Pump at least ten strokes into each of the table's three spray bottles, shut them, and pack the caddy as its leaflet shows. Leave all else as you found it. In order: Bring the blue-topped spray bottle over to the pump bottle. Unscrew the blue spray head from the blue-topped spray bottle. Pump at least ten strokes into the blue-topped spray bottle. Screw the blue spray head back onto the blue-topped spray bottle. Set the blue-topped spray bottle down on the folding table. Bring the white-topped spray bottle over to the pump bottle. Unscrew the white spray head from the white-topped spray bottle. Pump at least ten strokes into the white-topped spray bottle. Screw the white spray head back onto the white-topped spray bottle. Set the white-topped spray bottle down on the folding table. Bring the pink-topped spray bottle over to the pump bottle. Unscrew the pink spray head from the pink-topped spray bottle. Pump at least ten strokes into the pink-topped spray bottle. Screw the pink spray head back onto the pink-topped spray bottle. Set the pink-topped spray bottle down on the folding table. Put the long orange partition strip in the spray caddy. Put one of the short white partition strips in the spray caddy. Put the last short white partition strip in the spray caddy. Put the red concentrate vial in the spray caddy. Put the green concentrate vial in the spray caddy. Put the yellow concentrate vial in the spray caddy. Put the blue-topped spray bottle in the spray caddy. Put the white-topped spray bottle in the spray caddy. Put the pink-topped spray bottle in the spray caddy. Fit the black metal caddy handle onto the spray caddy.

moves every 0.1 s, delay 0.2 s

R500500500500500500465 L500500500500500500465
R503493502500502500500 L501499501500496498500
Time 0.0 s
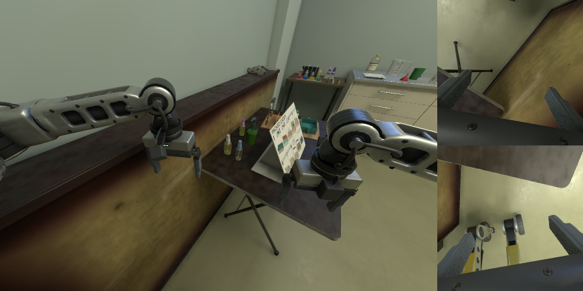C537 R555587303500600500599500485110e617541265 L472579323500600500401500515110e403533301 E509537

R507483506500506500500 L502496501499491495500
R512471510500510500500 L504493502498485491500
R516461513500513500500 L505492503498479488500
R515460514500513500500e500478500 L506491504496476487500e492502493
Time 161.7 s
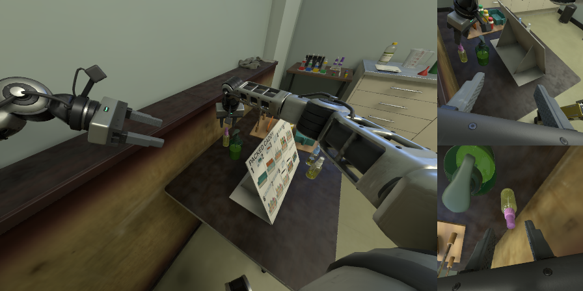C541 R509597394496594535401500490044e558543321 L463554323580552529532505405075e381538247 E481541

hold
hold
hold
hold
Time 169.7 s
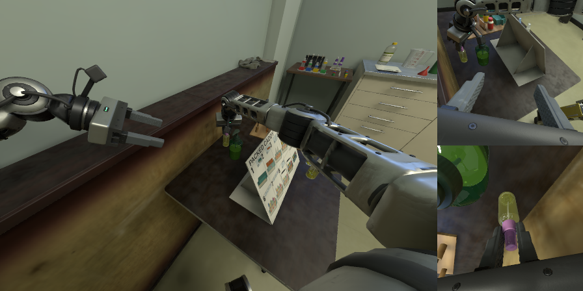C541 R508611400496594534401500490019e547549320 L463554323580552529532505405075e381538247 E481541

hold
hold
hold
hold
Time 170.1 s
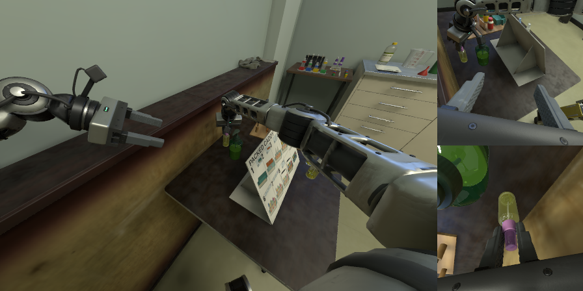C541 R508611400496594534401500490019e547549320 L463554323580552529532505405075e381538247 E481541

hold
hold
hold
hold
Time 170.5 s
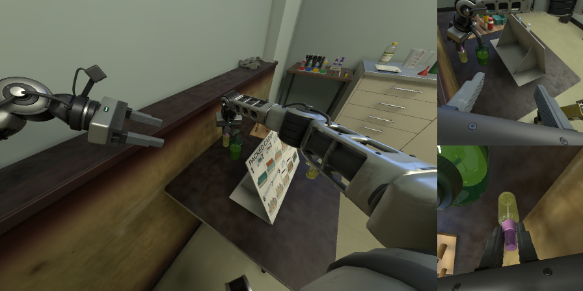C541 R508611400496594534401500490019e547549320 L463554323580552529532505405075e381538247 E481541

hold
hold
hold
hold
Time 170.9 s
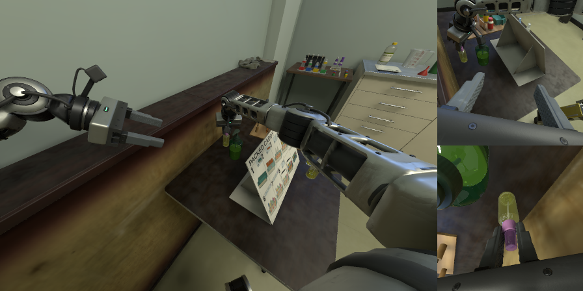C541 R508611400496594534401500490019e547549320 L463554323580552529532505405075e381538247 E481541

hold
hold
hold
hold
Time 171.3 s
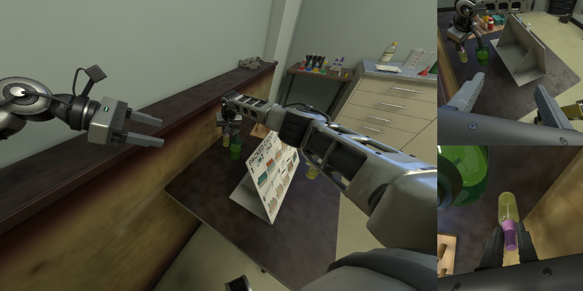C541 R508611400496594534401500490019e547549320 L463554323580552529532505405075e381538247 E481541

hold
hold
hold
hold
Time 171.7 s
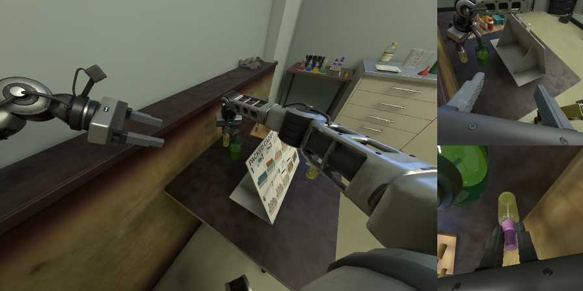C541 R508611400496594534401500490019e547549320 L463554323580552529532505405075e381538247 E481541

hold
hold
hold
hold
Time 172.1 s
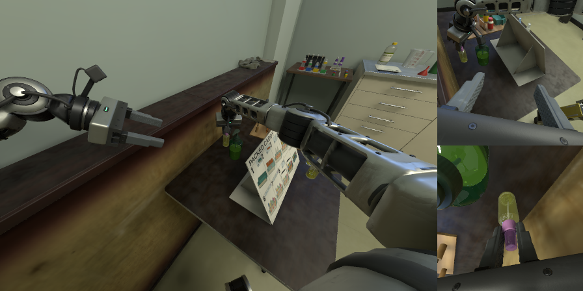C541 R508611400496594534401500490019e547549320 L463554323580552529532505405075e381538247 E481541

hold
hold
R500492500
R500482500
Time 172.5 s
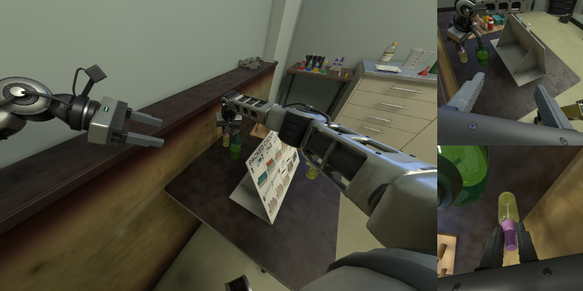C541 R508611400496594534401500490019e547549320 L463554323580552529532505405075e381538247 E481541

R499473497500501500500
R496470492499502500500
R489476479499506500500
R482486466499511500500
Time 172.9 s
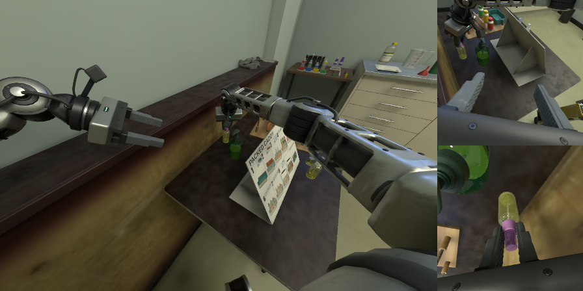C541 R508602399497594534400500491019e550546321 L463554323580552529532505405075e381538247 E481541

R479494459499513500500
R479499457499514500500
R483505456499515500500
R486509455499515500500
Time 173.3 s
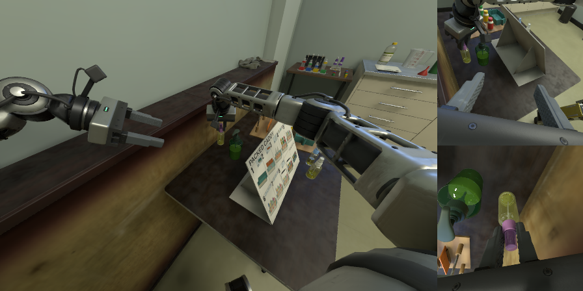C541 R500596384502594534400500507019e556543321 L463554323580552529532505405075e381538247 E481541

R489512454500515500500
R492515455500514500500
R495517465500511500500
R498517476500508500500
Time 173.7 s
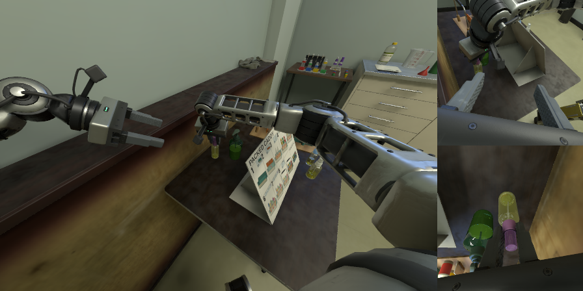C541 R494600364509594533404499529019e557547320 L463554323580552529532505405075e381538247 E481541

R499515487
R499513496500501500500e497503500
R499513500
R500511500
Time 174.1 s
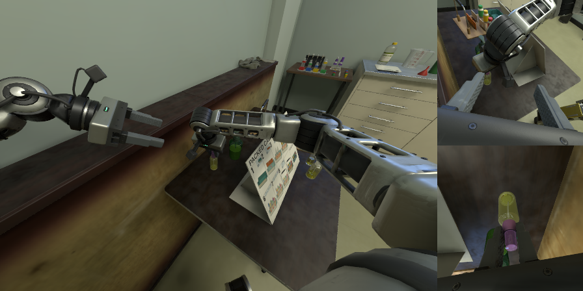C541 R494607355513594532408499538019e557551319 L463554323580552529532505405075e381538247 E481541

R500507500
hold
hold
hold
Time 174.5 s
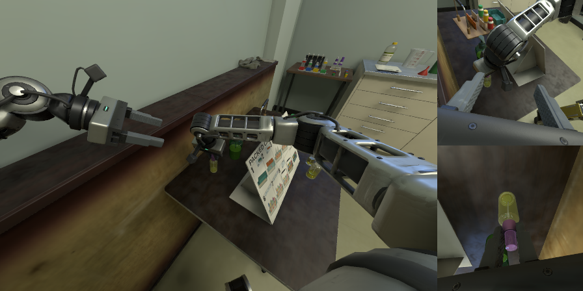C541 R493610355513594532408499538019e556552319 L463554323580552529532505405075e381538247 E481541

hold
R500500500500500500531
hold
hold
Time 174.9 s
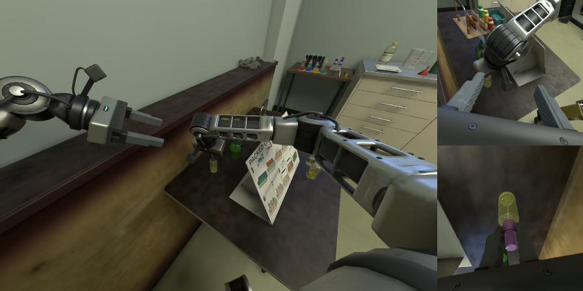C541 R493610355513594532408499538019e556552319 L463554323580552529532505405075e381538247 E481541

hold
hold
hold
hold
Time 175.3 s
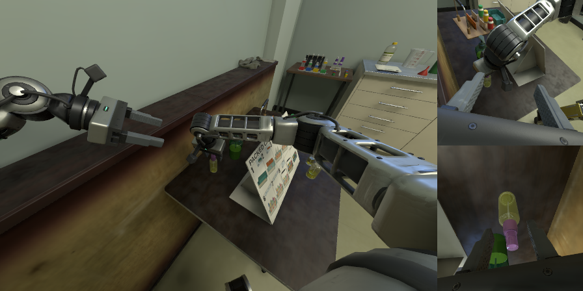C541 R493610355513594532408499538050e556552319 L463554323580552529532505405075e381538247 E481541

hold
hold
hold
hold
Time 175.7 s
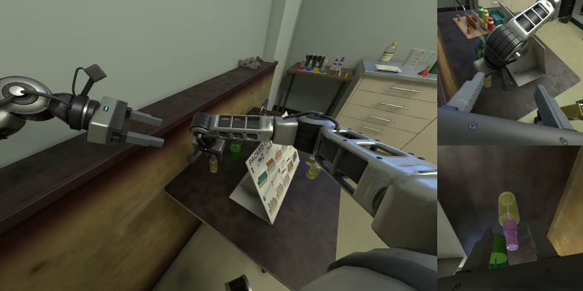C541 R493610355513594532408499538050e556552319 L463554323580552529532505405075e381538247 E481541

hold
hold
R499490497 L500500496499504500500
R498480493499502500500 L500500492498507500500
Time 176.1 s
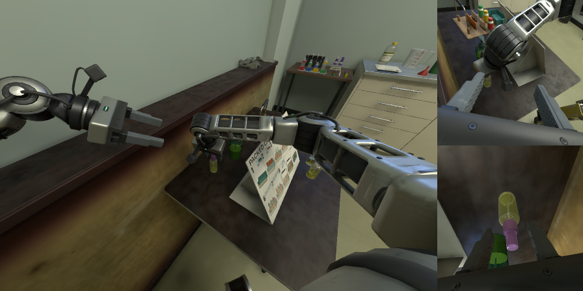C541 R493610355513594532408499538050e556552319 L463554323580552529532505405075e381538247 E481541

R497476494496509504500 L500499491499509500500
R498478497493516508500 L500499491499509500500
R500484500491521510500
R501490502490523510500
